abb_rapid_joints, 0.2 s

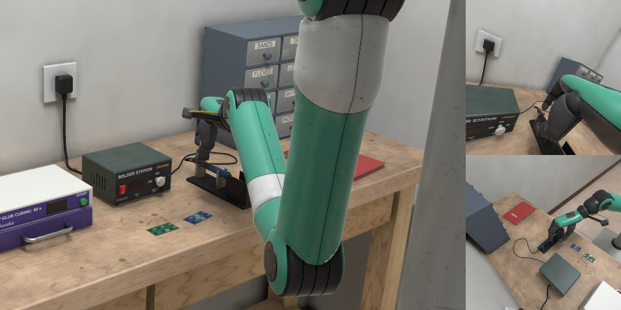R joints 29 0 114 1 -53 11, 626 -265 110, 43 -9 -90, 72 -57 40, 19, tips 22 30 153, 23 84 154, 9 54 92. Camera -515 761 685, 67 -65 -36, -68 -73 7
MoveAbsJ [28.8,0.3,114.2,0.7,-53.0,11.4], vmax, fine, tool0;
g_MoveTo 18.6;
Set_thumb [21.5,30.3,152.8];
Set_index [22.6,84.4,154.2];
Set_middle [8.6,54.3,92.2];

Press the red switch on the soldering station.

MoveAbsJ [22.8,-3.4,116.8,-12.7,-51.7,29.9], vmax, fine, tool0;
g_MoveTo 19.9;
Set_thumb [21.5,29.3,152.8];
Set_index [22.6,86.4,154.2];
Set_middle [8.6,55.1,93.1];
